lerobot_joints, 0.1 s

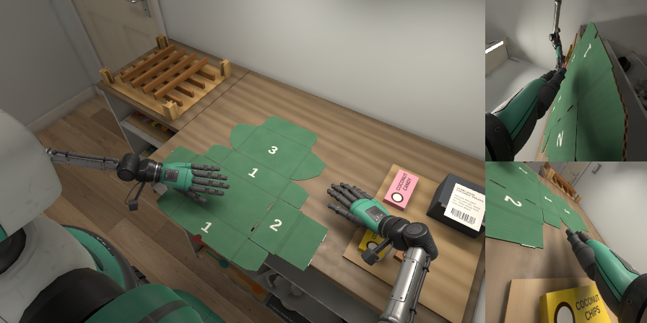R joints 46 49 -40 61 110 -63 -78, 567 -309 852, 12 22 -97, 45 86 25, 29, tips 55 104 74, 27 143 97, 5 153 102, -18 145 97, -39 121 88. L joints 29 66 -63 120 62 -4 -43, 422 95 862, 59 -27 -76, -13 90 -42, 29, tips 55 -104 74, 26 -143 97, 5 -153 102, -18 -145 98, -39 -121 88. Torso joints 291. Base. Camera 104 -331 1610, 48 40 -78, 60 -80 -5
{"right_j1.pos": 45.5, "right_j2.pos": 48.5, "right_j3.pos": -40.4, "right_j4.pos": 61.1, "right_j5.pos": 109.9, "right_j6.pos": -63.1, "right_j7.pos": -77.5, "right_grip.pos": 30, "right_thumb_x.pos": 55.2, "right_thumb_y.pos": 104.1, "right_thumb_z.pos": 74.3, "right_index_x.pos": 27.0, "right_index_y.pos": 143.4, "right_index_z.pos": 96.6, "right_middle_x.pos": 4.8, "right_middle_y.pos": 152.7, "right_middle_z.pos": 102.5, "right_ring_x.pos": -17.7, "right_ring_y.pos": 144.6, "right_ring_z.pos": 97.1, "right_little_x.pos": -39.4, "right_little_y.pos": 120.6, "right_little_z.pos": 88.2, "left_j1.pos": 28.7, "left_j2.pos": 66.5, "left_j3.pos": -62.5, "left_j4.pos": 119.9, "left_j5.pos": 62.4, "left_j6.pos": -3.7, "left_j7.pos": -43.0, "left_grip.pos": 30, "left_thumb_x.pos": 55.4, "left_thumb_y.pos": -104.1, "left_thumb_z.pos": 74.2, "left_index_x.pos": 26.5, "left_index_y.pos": -143.3, "left_index_z.pos": 97.1, "left_middle_x.pos": 4.6, "left_middle_y.pos": -153.3, "left_middle_z.pos": 101.8, "left_ring_x.pos": -17.6, "left_ring_y.pos": -145.0, "left_ring_z.pos": 97.6, "left_little_x.pos": -39.4, "left_little_y.pos": -120.7, "left_little_z.pos": 88.1, "t1.pos": 291.2, "forward.pos": 0.0, "left.pos": 0.0, "turn_left.pos": 0.0}

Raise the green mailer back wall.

{"right_j1.pos": 45.1, "right_j2.pos": 47.8, "right_j3.pos": -40.3, "right_j4.pos": 60.6, "right_j5.pos": 110.0, "right_j6.pos": -62.5, "right_j7.pos": -78.4, "right_grip.pos": 30, "right_thumb_x.pos": 55.0, "right_thumb_y.pos": 104.2, "right_thumb_z.pos": 74.2, "right_index_x.pos": 26.9, "right_index_y.pos": 143.3, "right_index_z.pos": 96.8, "right_middle_x.pos": 4.8, "right_middle_y.pos": 152.9, "right_middle_z.pos": 102.3, "right_ring_x.pos": -17.6, "right_ring_y.pos": 144.6, "right_ring_z.pos": 97.5, "right_little_x.pos": -40.0, "right_little_y.pos": 122.6, "right_little_z.pos": 85.4, "left_j1.pos": 33.7, "left_j2.pos": 67.4, "left_j3.pos": -70.1, "left_j4.pos": 117.7, "left_j5.pos": 64.2, "left_j6.pos": 1.2, "left_j7.pos": -44.1, "left_grip.pos": 30, "left_thumb_x.pos": 55.3, "left_thumb_y.pos": -104.2, "left_thumb_z.pos": 74.1, "left_index_x.pos": 26.4, "left_index_y.pos": -143.3, "left_index_z.pos": 97.1, "left_middle_x.pos": 4.7, "left_middle_y.pos": -152.8, "left_middle_z.pos": 102.0, "left_ring_x.pos": -17.7, "left_ring_y.pos": -144.6, "left_ring_z.pos": 97.9, "left_little_x.pos": -40.0, "left_little_y.pos": -122.6, "left_little_z.pos": 85.4, "t1.pos": 291.2, "forward.pos": 0.1, "left.pos": 0.0, "turn_left.pos": 0.0}
